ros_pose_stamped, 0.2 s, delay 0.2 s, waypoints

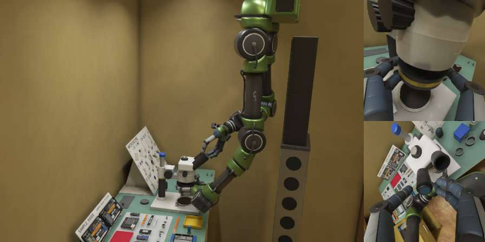R 267 81 1070, 53 21 -82, -38 -80 -46, 47, tips 0 -32 145, 12 32 146, -12 32 146. L 363 77 884, 77 -62 -16, -61 -79 10, 71, tips 0 46 146, 12 -52 147, -12 -32 146. Base. Camera -105 1579 1591, 31 -92 -23, -95 -32 3
right_pose: {position: {x: 0.2669, y: 0.0813, z: 1.0701}, orientation: {x: -0.919, y: 0.255, z: -0.237, w: 0.182}}
right_gripper: {position: 0.0470}
right_thumb: {thumb_x: 0.0000, thumb_y: -0.0323, thumb_z: 0.1449}
right_index: {index_x: 0.0115, index_y: 0.0320, index_z: 0.1464}
right_middle: {middle_x: -0.0115, middle_y: 0.0317, middle_z: 0.1463}
left_pose: {position: {x: 0.3631, y: 0.0767, z: 0.8837}, orientation: {x: 0.731, y: -0.215, z: 0.599, w: 0.247}}
left_gripper: {position: 0.0713}
left_thumb: {thumb_x: 0.0000, thumb_y: 0.0464, thumb_z: 0.1456}
left_index: {index_x: 0.0115, index_y: -0.0520, index_z: 0.1466}
left_middle: {middle_x: -0.0115, middle_y: -0.0320, middle_z: 0.1460}
base: {forward: 0.0000, left: 0.0000, turn_left: 0.000}

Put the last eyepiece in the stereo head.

right_pose: {position: {x: 0.3471, y: 0.0149, z: 1.0831}, orientation: {x: -0.879, y: 0.438, z: -0.151, w: 0.108}}
right_gripper: {position: 0.0471}
right_thumb: {thumb_x: 0.0000, thumb_y: -0.0322, thumb_z: 0.1448}
right_index: {index_x: 0.0115, index_y: 0.0330, index_z: 0.1463}
right_middle: {middle_x: -0.0115, middle_y: 0.0316, middle_z: 0.1463}
left_pose: {position: {x: 0.3632, y: 0.0768, z: 0.8843}, orientation: {x: 0.731, y: -0.217, z: 0.597, w: 0.248}}
left_gripper: {position: 0.0574}
left_thumb: {thumb_x: 0.0000, thumb_y: 0.0324, thumb_z: 0.1446}
left_index: {index_x: 0.0115, index_y: -0.0307, index_z: 0.1457}
left_middle: {middle_x: -0.0115, middle_y: -0.0317, middle_z: 0.1459}
base: {forward: 0.0006, left: -0.0003, turn_left: 0.000}
